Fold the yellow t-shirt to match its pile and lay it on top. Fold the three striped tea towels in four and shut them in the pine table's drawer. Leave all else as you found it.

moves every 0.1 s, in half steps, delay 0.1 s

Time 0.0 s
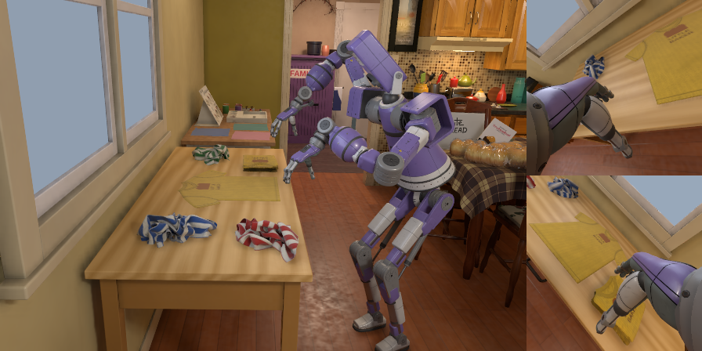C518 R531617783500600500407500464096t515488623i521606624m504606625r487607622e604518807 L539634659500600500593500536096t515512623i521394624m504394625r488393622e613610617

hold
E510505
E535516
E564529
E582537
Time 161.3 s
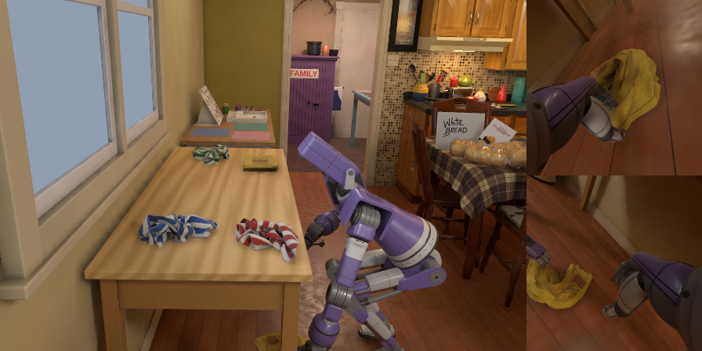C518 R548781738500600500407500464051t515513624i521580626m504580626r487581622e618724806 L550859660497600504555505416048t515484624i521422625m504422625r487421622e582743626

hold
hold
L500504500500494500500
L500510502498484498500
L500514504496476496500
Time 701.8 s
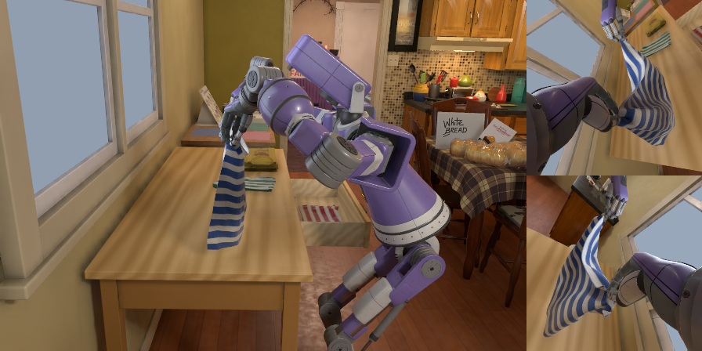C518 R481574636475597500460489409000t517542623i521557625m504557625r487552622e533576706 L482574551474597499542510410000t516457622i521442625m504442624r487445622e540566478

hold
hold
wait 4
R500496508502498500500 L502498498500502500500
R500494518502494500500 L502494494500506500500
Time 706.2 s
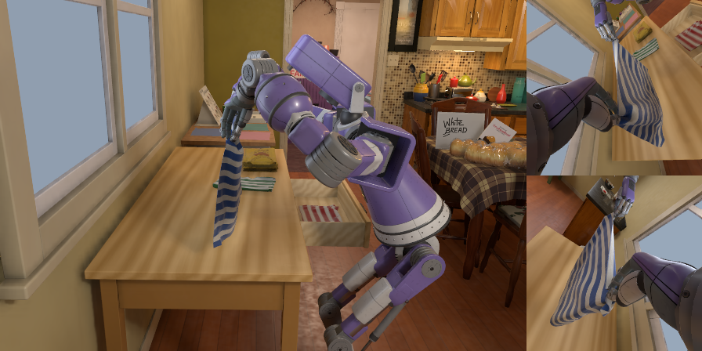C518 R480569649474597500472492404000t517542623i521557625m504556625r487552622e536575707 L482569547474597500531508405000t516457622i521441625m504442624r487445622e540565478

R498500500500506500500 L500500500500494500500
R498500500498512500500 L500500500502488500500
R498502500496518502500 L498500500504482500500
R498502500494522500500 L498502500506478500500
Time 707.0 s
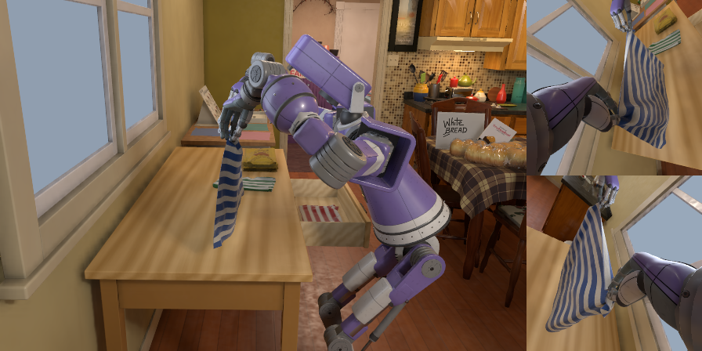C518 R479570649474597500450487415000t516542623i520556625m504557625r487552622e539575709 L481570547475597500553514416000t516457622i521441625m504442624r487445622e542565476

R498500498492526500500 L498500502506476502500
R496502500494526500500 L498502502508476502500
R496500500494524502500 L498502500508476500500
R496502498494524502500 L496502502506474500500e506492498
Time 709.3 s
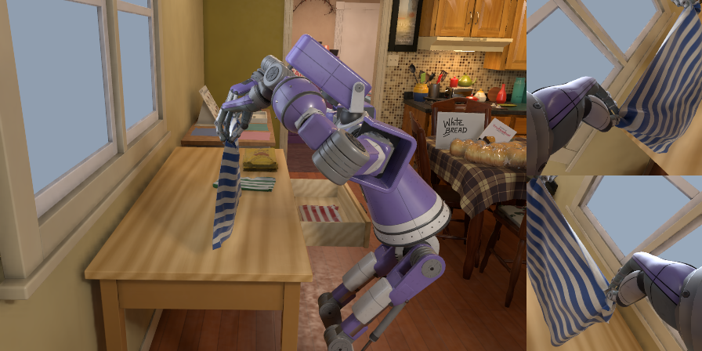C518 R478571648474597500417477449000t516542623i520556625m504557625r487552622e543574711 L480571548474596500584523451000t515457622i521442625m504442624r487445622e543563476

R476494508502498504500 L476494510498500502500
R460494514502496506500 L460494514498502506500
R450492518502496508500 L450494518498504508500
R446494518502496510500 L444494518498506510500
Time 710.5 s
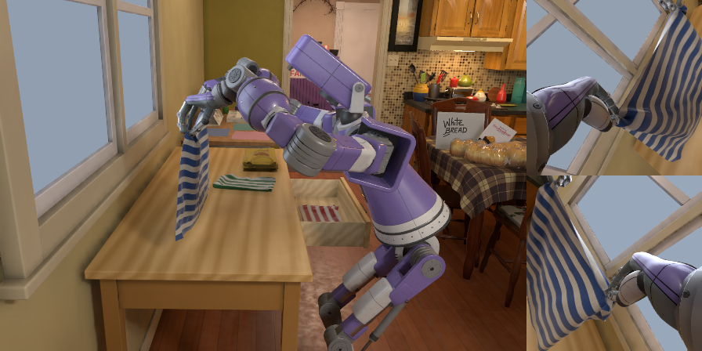C518 R446568657459591500427467440000t516542623i520556625m504557625r487552622e532577705 L448568557459591499575533443000t515457622i521442625m504441624r487445622e526563488

R442504512502496508500 L442506510498504508500
R442506510502496508500 L442508510498506508500
R442508510502494508500 L442510510498506508500
R448516508504494508500 L448516508496506508500
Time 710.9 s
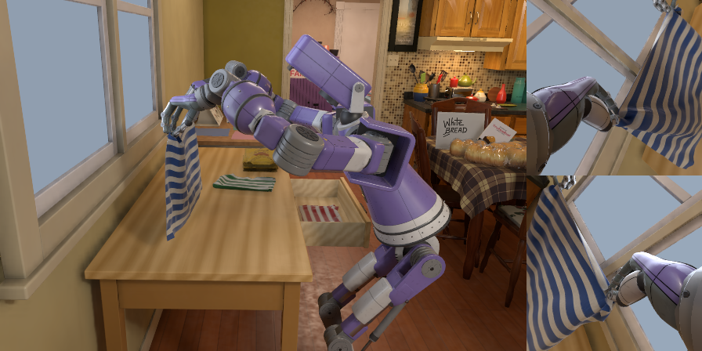C518 R436569659455589500430464438000t516542623i520556625m504557625r487552622e528578701 L437570559455589499572535440000t515456622i521442625m504441624r487445622e522564492

R460526508504492506500 L462524506496508506500e488508512
R490536504504492500500 L492534504496508500500
R520540502504494494500 L520542500498506494500
R540540502504496490500 L538544500498504490500
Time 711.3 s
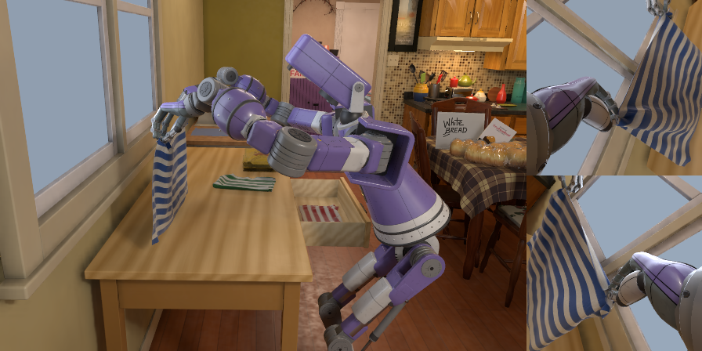C518 R431576660454589500435466433000t516542623i520556625m504557625r487552622e526581700 L432577560454589499568534435000t515456622i521442625m504441624r487445622e520567494

R546540502502496488500 L546540500498506488500
R546538502502494488500 L546536500498506486500
R548534500502492486500 L548532500498506486500
R548530500502492486500 L550530500498506486500
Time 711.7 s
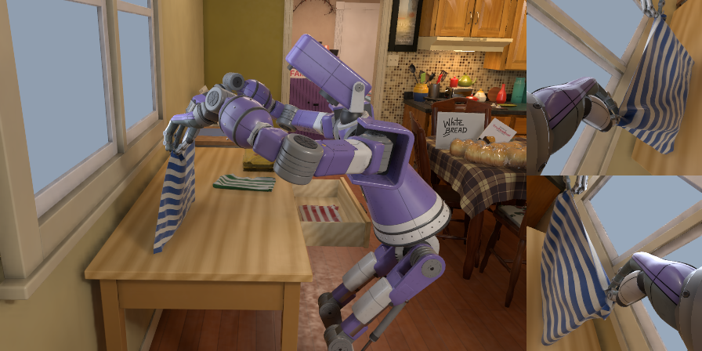C518 R439583661460592500435472430000t516542623i520556625m504557625r487552622e530583703 L441584560461592499568528432000t515457622i521442625m504441624r487445622e522569491

R550528500502494486500 L550530500498508486500
R550530502502494486500 L550530500498508486500e516500484
R550530502502494486500e532500520 L550530502498506486500
R550534502502492486500e530500518 L550532502498506486500
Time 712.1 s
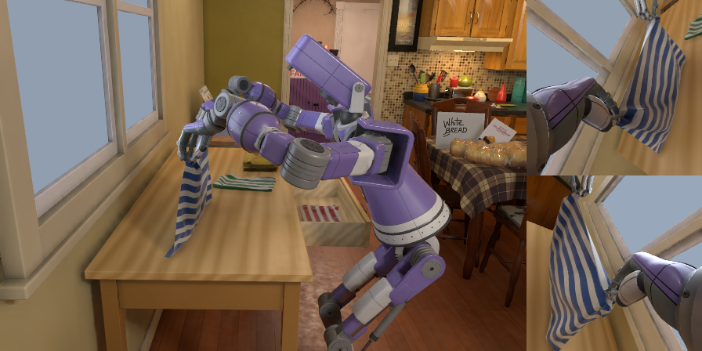C518 R451591661470596500436480426000t516542623i520556625m504557625r487552622e537584708 L453591560471596499567520428000t515457622i521442625m504441624r487445622e527570486

R548532502502492486500e532496518 L548532500498508486500
R546538500502492486500e530500516 L548538500498508486500
R546536500502492488500e528500514 L546536500498508488500
R546540500502492488500 L546538502498508488500
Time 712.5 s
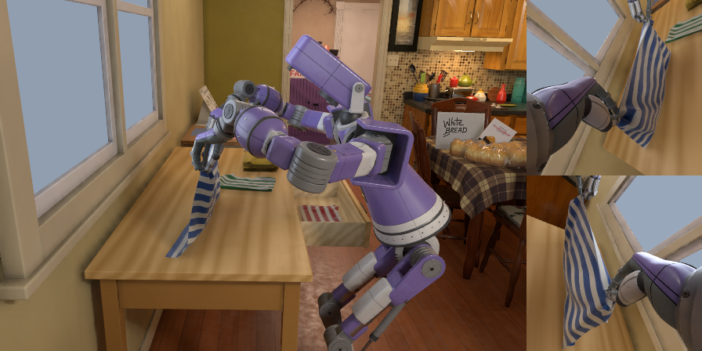C518 R461598661479598500438487422000t516542623i520556625m504557625r487552622e544584712 L463598560479598499564513425000t516457622i521442625m504441624r487445622e530572483

R546538502502492488500 L546538500500508488500
R544538502502492488500 L544538500500508488500
R544540500502492488500 L544540500498508486500
R542542500500492488500 L544540502498510488500
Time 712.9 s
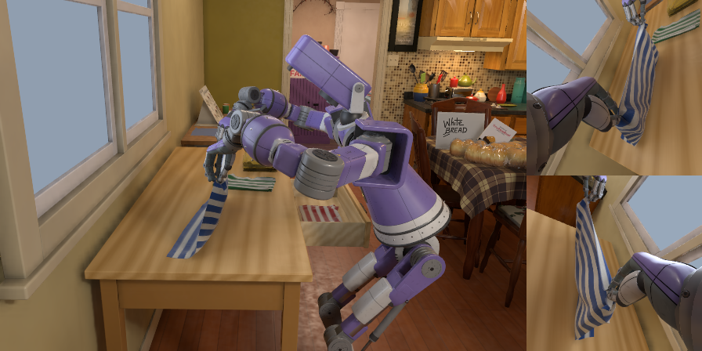C518 R471606661487599500442493419000t516542623i520556625m504557625r487552622e550584714 L473606560488599499561507421000t516457622i521442625m504441624r487445622e533575481

R542542502500492488500 L542540500500510488500
R542542502502490488500 L542540500500508490500
R542542500502490490500 L542542500500508490500
R540544500500492492500 L540544500500508492500
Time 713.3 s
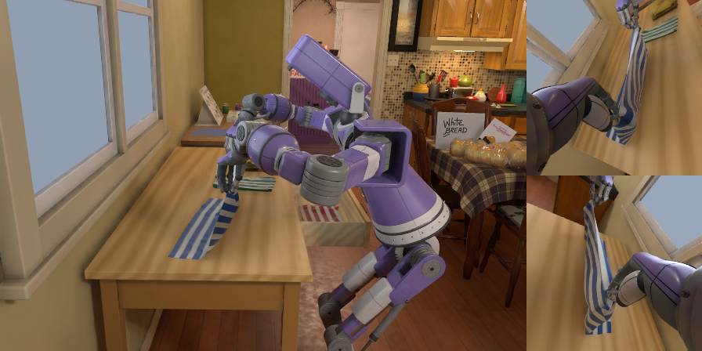C518 R479614661494600501446497416000t516542623i520556625m504557625r487552622e555584716 L481614561494600500557503418000t516457622i521442625m504441624r487445622e536577479

R538542500500492492500 L538544500500508492500
R532536502500494492500 L532536500500506492500
R522526502500496494500 L524526500500506494500
R512516500 L512514500
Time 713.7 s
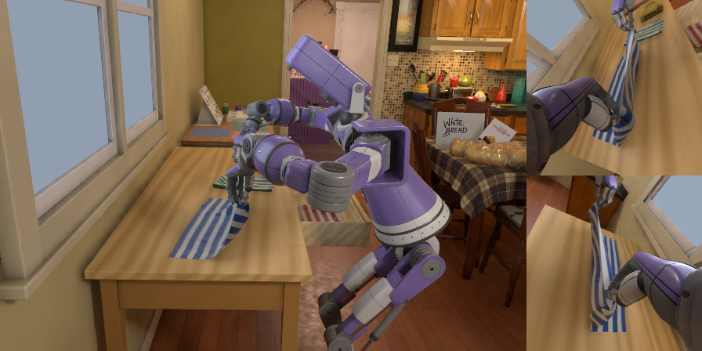C518 R487622661499600500451500413000t516542623i520556625m504557625r487552622e561583718 L489622561500600500552500415000t516457622i521442625m504441624r487445622e539581477

hold
hold
hold
hold
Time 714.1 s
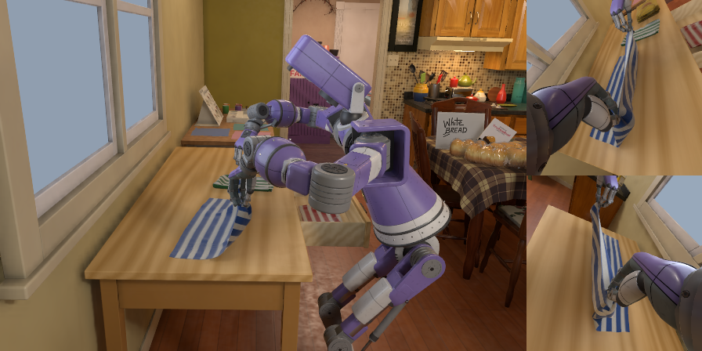C518 R487623661500600500451500413000t516542623i520556625m504557625r487552622e561583718 L489623561500600500551500414000t516457622i521442625m504441624r487445622e540581477

hold
L500500500
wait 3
R496502500500498500500 L488502500500502500500
R492506502 L474504502500506500500e482496512
R486512502500496500500 L458506502500508500500
R480516504 L448508504500512500500
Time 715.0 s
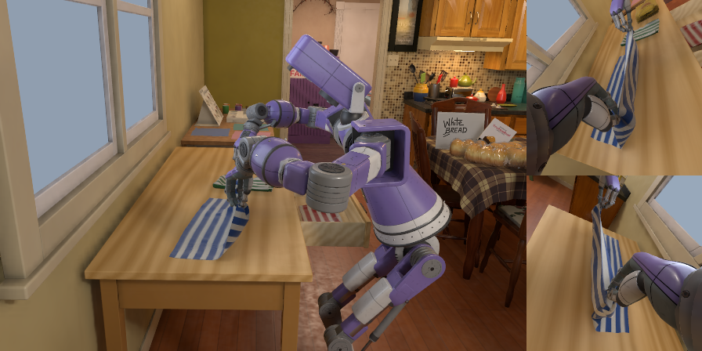C518 R486624662500600500452500412000t516542623i520556625m504557625r487552622e560584717 L485623561500600500549500413000t516457622i521442625m504441624r487445622e537580478

R476518504500496498500 L442514504500512500500
R474518504 L442514504500514500500
R472520502500496500500 L442518504500514500500
R470522504500494500500 L444518506500514502500
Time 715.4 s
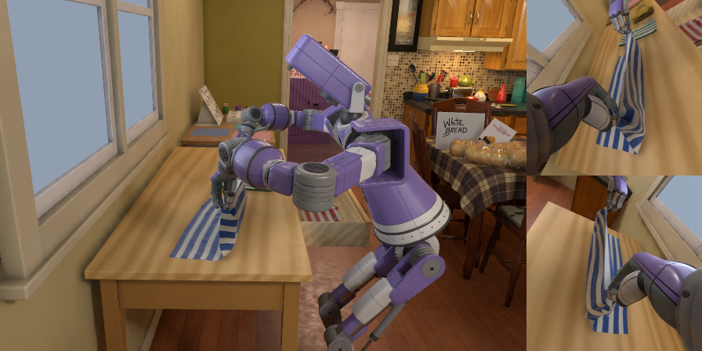C518 R481628662500600500454500411000t516542623i520556625m504557625r487552622e555588716 L473627562501600500540499408000t516457622i521442625m504442624r487445622e529583484

R466524504500492500500 L446522506500514502500
R462526504500492500500 L446526506500514500500e464508534
R460526506500492502500 L446528506500514500500
R460528506500492502500 L448530508500514502500
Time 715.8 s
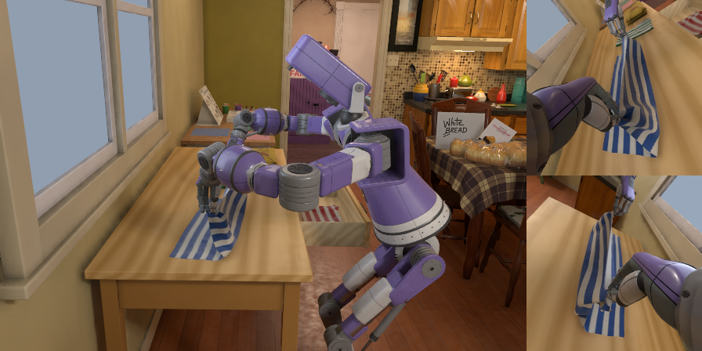C518 R473633663500600500460500409000t516542623i520556625m504556625r487552622e548592712 L462632563501600500530500405000t516457622i521442625m504442624r487445622e521585491

R460530506500490500500 L452534508500514502500
R460532506500490500500 L454536506500514500500
R462534506502492500500 L456538506500512500500
R464536506502494502500e466512478 L458540506500510500500
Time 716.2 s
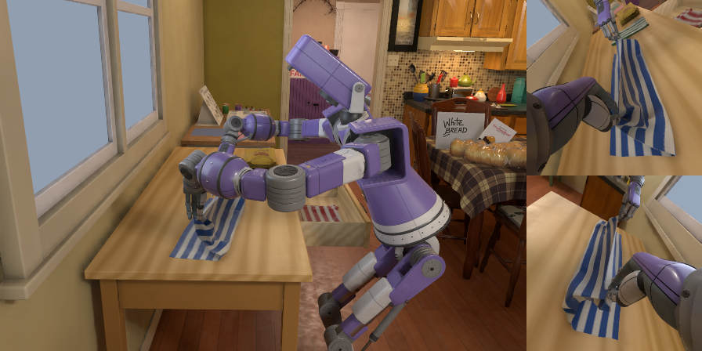C518 R465640664500600500466500406000t516542623i520556625m504556625r487552622e540597708 L452639565501600500521500402000t516457622i521442625m504442624r487445622e515590500

R466540506500494500500e466514476 L460544506498510502500
R466540506500492500500e468514474 L462544506498510502500
R474534504 L472538506500508500500
R482524502502496502500 L480526504500506500500
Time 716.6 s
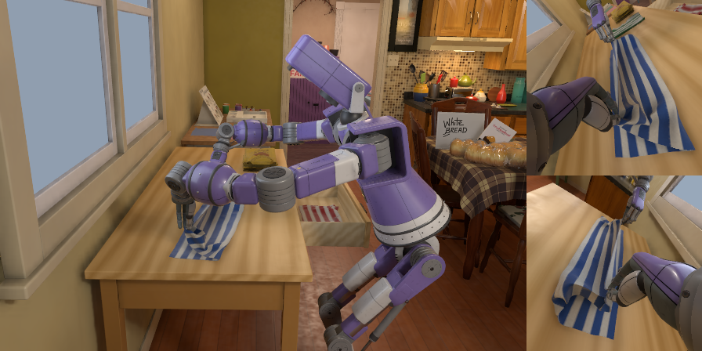C518 R458648665501600500470500405000t516542623i520556625m504556625r487552622e534600702 L444648566501600500514500401000t516457622i521442625m504442624r487445622e510594510

R492514502 L490514500
L496506500500502502500
hold
hold
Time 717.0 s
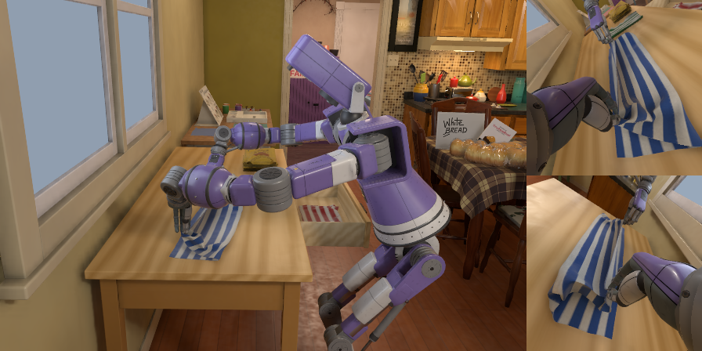C518 R457649666500600500471500404000t516542623i520556625m504556625r487552622e533600701 L443650566500600500512500401000t516457622i521442625m504442624r487445622e509595512

hold
R498494506 L502498504
R498490514 L502496512
R496484524498498500500 L502494520
R494484530498496500500 L500494526500502500500
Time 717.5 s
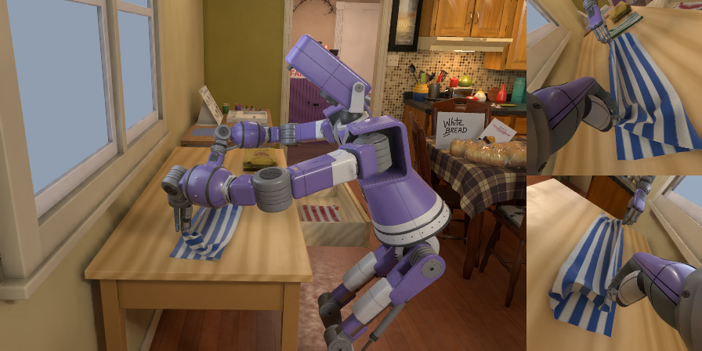C518 R457648668500600500471500404000t516542623i520556625m504556625r487552622e533600702 L444649568500600500512500401000t516457622i521441625m504442624r487445622e509595512

R490490528500494500500 L500494526
R486498524500494500500 L498494522500502500500
R484514512500494500500 L496496512500502500500
R482526502 L494498502
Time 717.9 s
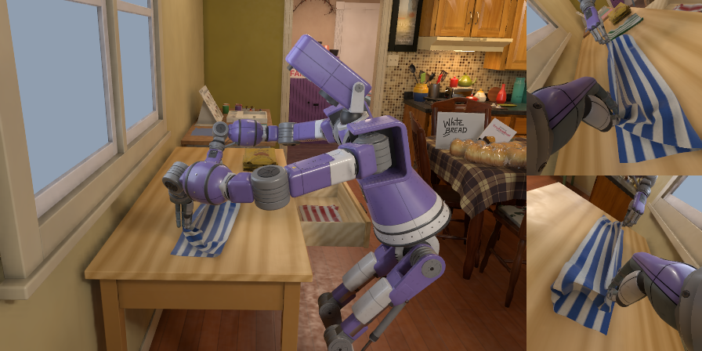C518 R455647673500600499475499403000t516542623i520556625m504556625r487552622e531599700 L443648573500600500511500401000t516457622i521441625m504442624r487445622e508594515

R484532496502496500500 L494500494
R486534492502496500500 L492500490
R486532484502496500500 L492504486500502500500
R486530480500496500500 L494506480
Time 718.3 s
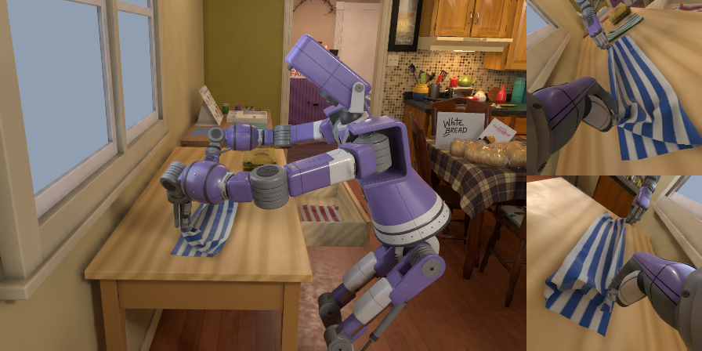C518 R451654671500600500478500403000t516542623i520556625m504556624r487552622e525602695 L442648571500600500510500401000t516457622i521441625m504442624r487445622e507594516

R486526478500494500500 L492512476500502500500
R488524478 L488516476500502500500
R490518486 L486524486500504500500
R494512496 L486532494500504500500
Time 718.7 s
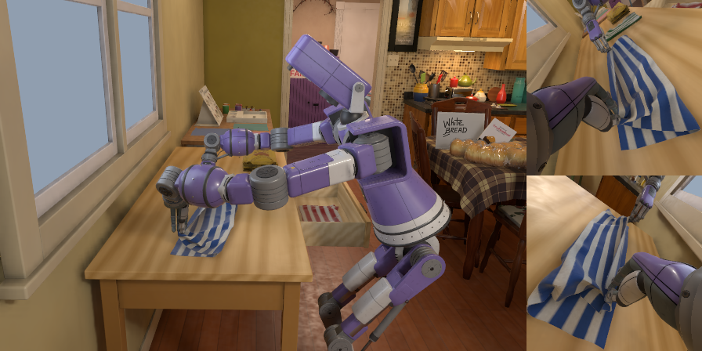C518 R449659667500600500480500402000t516542623i520557625m504556624r487552622e522604690 L439651567500600500508500400000t516456622i521441625m504442624r487445622e506596518

R496506502 L484534502500504500500
R496504502500498500500 L484532504500504502500
L486526504
L490522502498502500500
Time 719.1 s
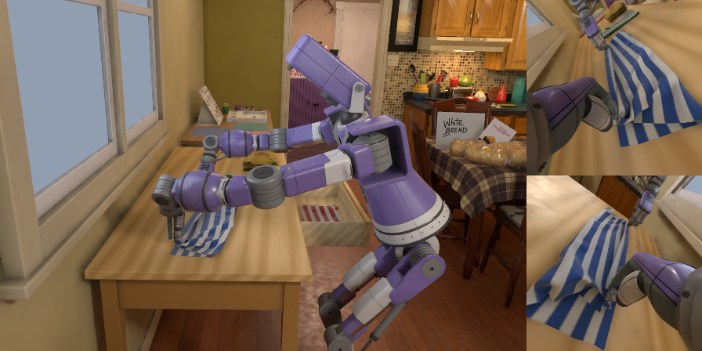C518 R448660667500600500481500402000t517542623i520557625m504556624r487552622e521604689 L436658567500600500506500400000t516457622i521441625m504442624r487445622e504598526

hold
hold
L500500500
L500502500
R500500502
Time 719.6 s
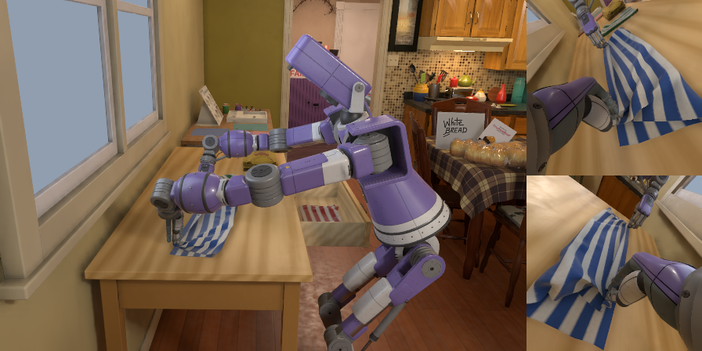C518 R448660667500600500481500402000t516542623i520557625m504556624r487552622e521604689 L436659567500600499505499400000t516457622i521441625m504442624r487445622e504598529

R498500504 L500502502
R498500506 L500502504
R496502508500498500500 L500502508
R496502512500496500500 L500502510
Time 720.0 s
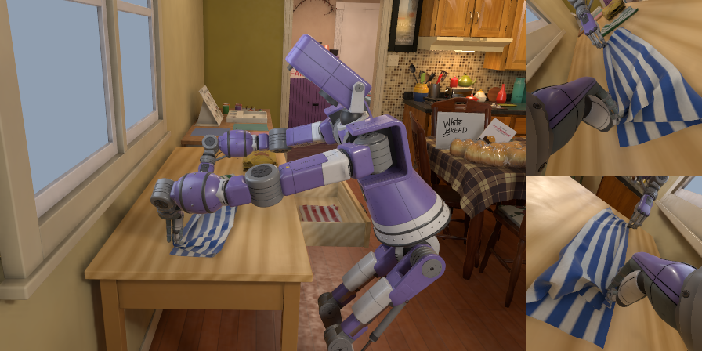C518 R448660668500600500481500402000t517542623i520557625m504556624r487552622e520604688 L436660568500600499505499400000t516456622i521441625m504442624r487445622e504598530

R494502512 L500502510
R494502514502496500500 L500502510502500500500
R496502512 L500502508
R498500508 L498502506
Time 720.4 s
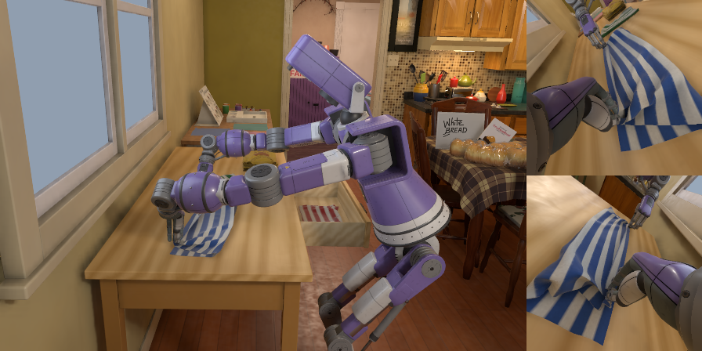C518 R446660671500600500484500401000t517542623i520557625m504556624r487552622e517602685 L436660571500600500505500400000t516456622i521441625m504442624r487445622e504599531

R498500504
hold
hold
hold
R500502504t500511496 L502500498
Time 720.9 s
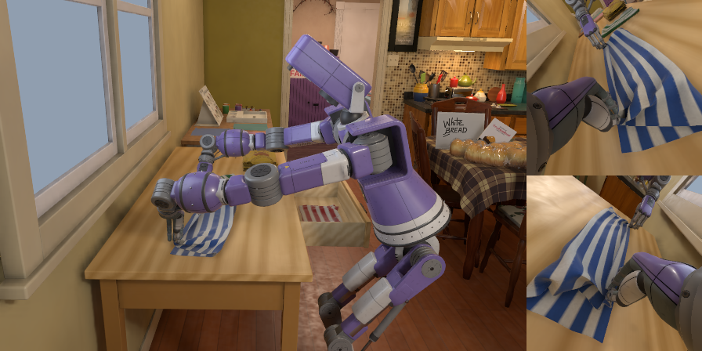C518 R446660671500600500484500401000t517542623i520557625m504556624r487552622e517602685 L436660571500600500505500400000t516456622i521441625m504442624r487445622e503599532

R500502506 L502500496t501491497
R500502508t500507497i500494498m500498499r500502500 L500502492t500495498i500507498m500502500r500499500
R500502508500498502500t499498500i500499500m500502501r500506500 L500502490t499505501i500501499m500498501r500495500
R502502510t498491501i501504500m500506501r500509500 L500502490500502500500t499511502i500498500m500497501r500493500
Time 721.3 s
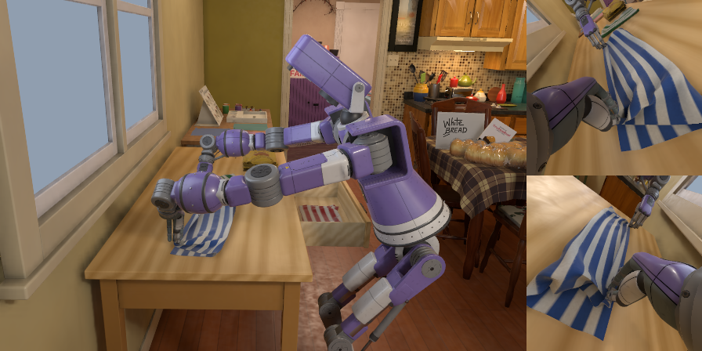C518 R446660672500600500484500401001t516541623i521558625m504556624r487554622e517602685 L436660570500600500505500400001t516457622i521440625m504442624r487444622e504599531

R502502512i500502500m500504501r500506500 L502502488t499512503m500497501r500494500
R502502512t499488501i500506499m500507500r500508500 L502500490t499514502i500496500m500495501r500493500
R500500510t500496501i500502500m500502500r500503500 L502500490t500506501i500497500m500497500r500497500
R500500510t500493500i500506500m500507500r500507500 L502498488t500506500i500494500m500494500r500494500
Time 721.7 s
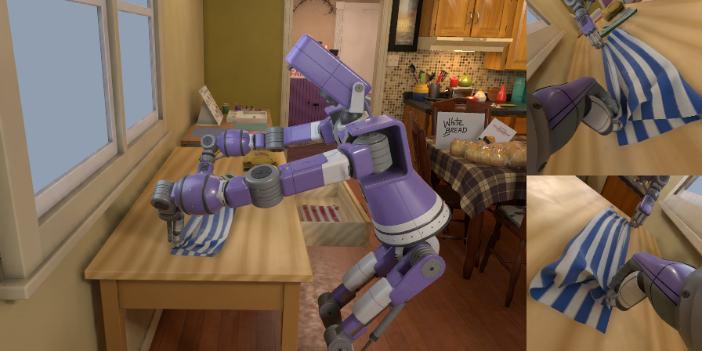C518 R446661674500600500484500401018t515530624i521563625m504563625r487563622e517602685 L436660568500600500504500400020t515471625i521436625m504437625r487436622e504599530

R500500512t500498500i500502500m500503500r500503500 L502500488t500501500i500498500m500498500r500498500
R502500512t500493500i500507500m500507500r500507500 L502500488t500505500i500494500m500494500r500494500
R502500514t500498500i500502500m500502500r500502500 L502500486t500502500i500498500m500498500r500498500
R504498524t500494500i500505500m500505500r500506500 L502496476t500505500i500495500m500494500r500495500
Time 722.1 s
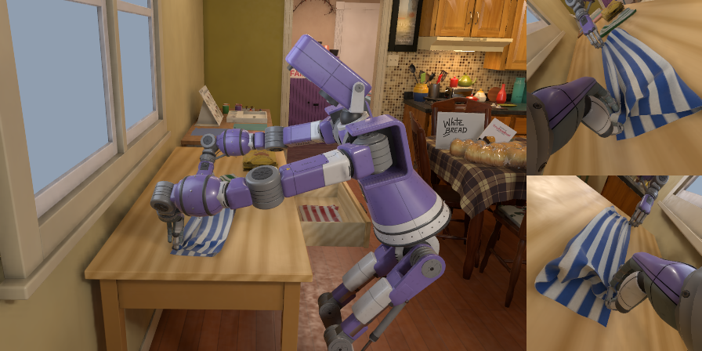C518 R447661677500600500484500401027t515526624i521568625m504568625r487568622e516601684 L436660565500600500504500400027t515474624i521432625m504432625r487432622e504599528

R504496534t500498500i500501500m500502500r500502500 L504494466t500502500i500499500m500498500r500498500e504492472
R506490540t500495500i500504500m500504500r500504500 L506490460t500504500i500496500m500496500r500496500
R508484540t500498500 L508486458500498500500i500498500m500499500r500498500
R508476534500502500500t500497500i500503500m500503500r500503500 L510478462500496500500t500503500i500497500m500497500r500497500
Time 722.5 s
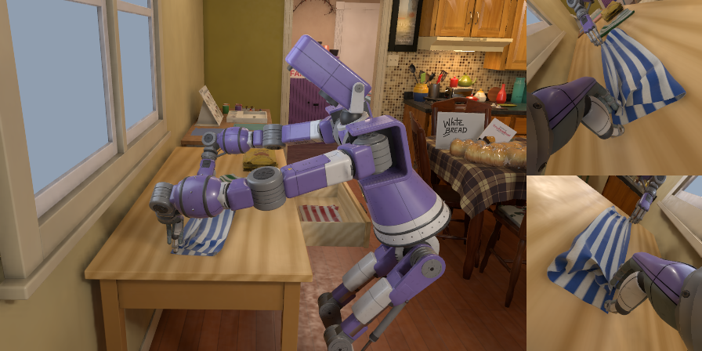C518 R448659685499600500484500401036t515522624i521573625m504572625r487573622e514598683 L438658557500600500505500400035t515478624i521428625m504428625r487427622e506598521

R510470528500504500500t500498500 L512472468500494500500
R510466522500504500500t500498500m500502500r500502500 L514466474500492500500t500502500i500498500m500498500r500498500
R512464516500504500500t500497500i500502500m500502500r500502500 L516464480500492500500t501502500i500498500m500498500r500498500
R514462508500504500500 L520462486500492500500t501502500i500498500r500498500
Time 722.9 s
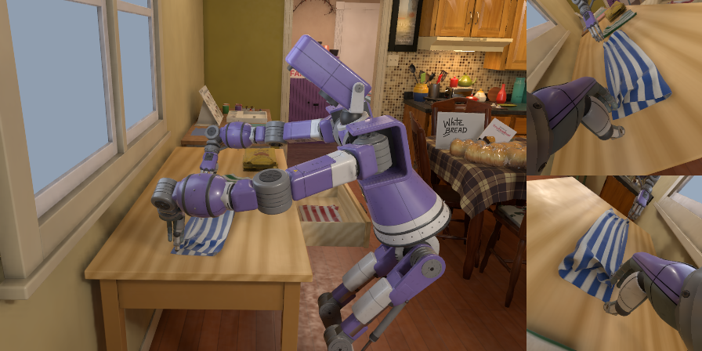C518 R450652689499600500482500402040t514519624i521575625m504575625r487575622e518596689 L440652552499600500510500400040t515480624i521425625m504426625r487425622e510596510

R518462506500506500500t501497500i500502500m500502500r500502500e538492548 L524460494500492500500t500502500i500498500m500498500r500498500
R520464502500506500500 L526462500500490498500t500502500r500498500
R522464500498506500500t500498500i500502500m500502500r500502500 L528464500500490498500t500503500i500498500m500498500r500498500
R524466496498506500500 L530468502500490500500e522480460
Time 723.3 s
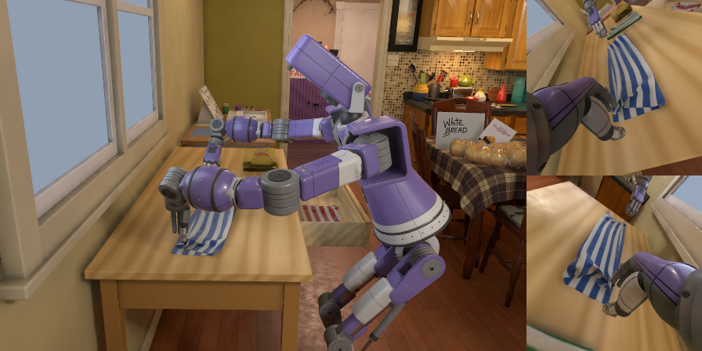C518 R454644690499600500478500402045t515517624i521577625m504577625r487577622e526595698 L446644551500600500517500401044t515483624i521423625m504424625r487423622e515593501

R526468496500506500500t500498500i500502500m500502500r500502500 L532468502502492500500t500502500i500498500m500498500r500498500
R528470494500506500500 L534470504502492500500t500502500
R528472492t500498500i500502500m500502500r500502500 L536472506500492500500t500502500i500498500m500498500r500498500
R528474490498504500500 L536472508500492500500
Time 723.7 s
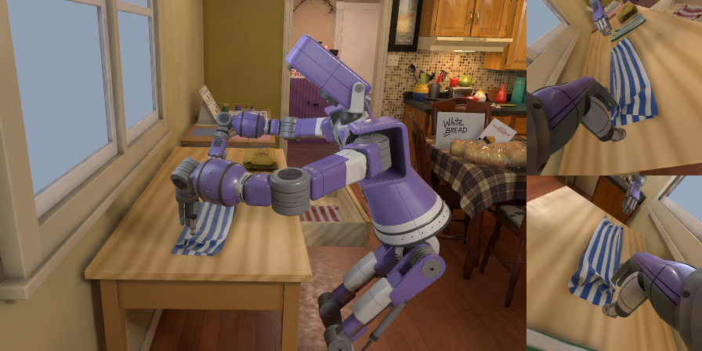C518 R459638689499600500474500403049t515515624i521579625m504579625r487579622e534594705 L453638552499600500523500403049t515485624i521422625m503421625r487421622e520589493

R528474490498506500500t500498500m500502500r500502500 L536474508500494498500t500502500i500498500m501498500r500498500
R524480490t500499500i500501500 L528480508500494498500t500501500
R518484492500502498500 L522486506m500499500
R508494494 L512494502500498500500
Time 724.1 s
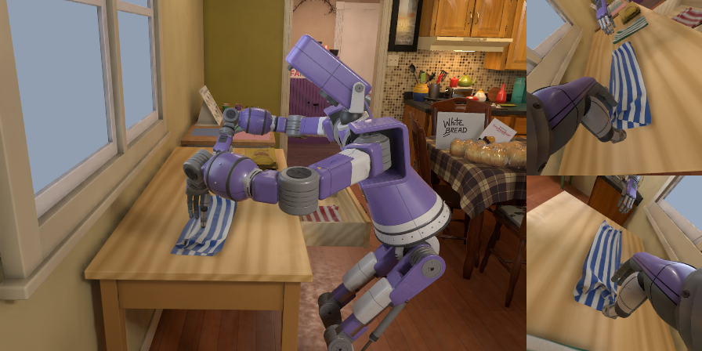C518 R464633687499600500471500404052t515514624i521580625m504581625r487581622e540593709 L459633553500600499527500404052t515486624i521420625m504420625r487419622e524587489

hold
R500500500
hold
R500500500500502500500t500501500i500499500r500499500 L498500502t500499500i500501500r500501500
R496500498500508500500m500499500 L494500502500494500500m500501500
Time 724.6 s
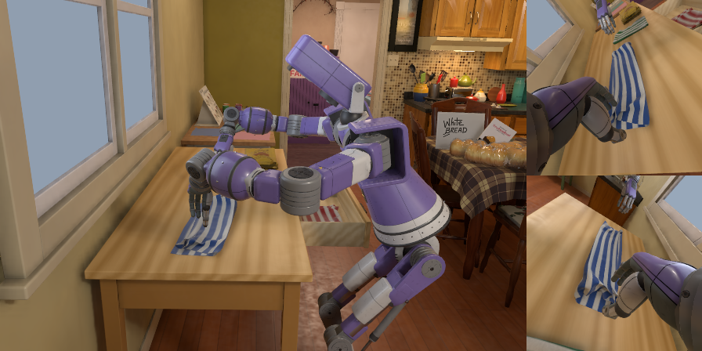C518 R465633686500600500471500404052t515514624i521580625m504581625r487581622e540592709 L459633553500600500527500404052t515486624i521420625m504420625r487419622e524587489

R492502498500516500500t500502500i500498500m500497500r500497500 L490502504502486500500t500498500i500502500m500502500r500503500
R488504496500526500500t500505500i500498500m500498500 L484504506502476500500t500495500i500502500r500502500
R486506492500534502500t500502500i500498500m500498500 L480508508500470500500t500498500i500502500m500502500r500502500
R484506492500538502500t500503500i500498500r500498500 L476508510500466500500t500497500i500502500r500502500e494490504
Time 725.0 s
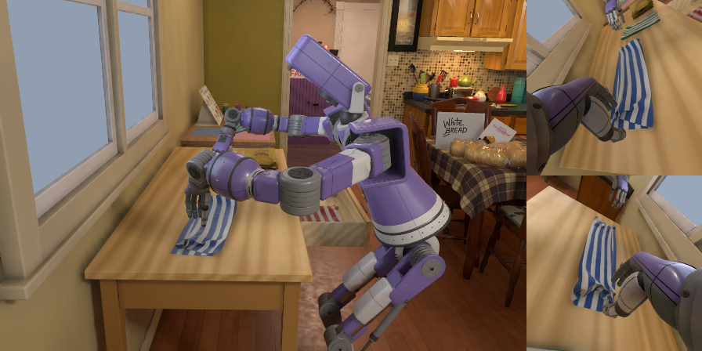C518 R462634686500600500455500411046t515517624i521578625m504578625r487578622e543593710 L456634555500600500541500409046t515483624i521422625m504422625r487421622e524587489

R484508494500538500500t500507499i500495499m500497499r500496500 L476510510500466500500t501492499i500505500m500503500r500503500
R482510494500538500500t500499500i500499500m500499500 L476508508500464500500t500501500i500501500m500501500r500503500
R482512492500538500500t500504500i500497500m500498500r500496500 L480512508500466500500t500495500i500503500m500502500r500504500
R484512492498538500500t500500501i500499500 L480510508500466502500t499501500i500502500m500502500r500502500
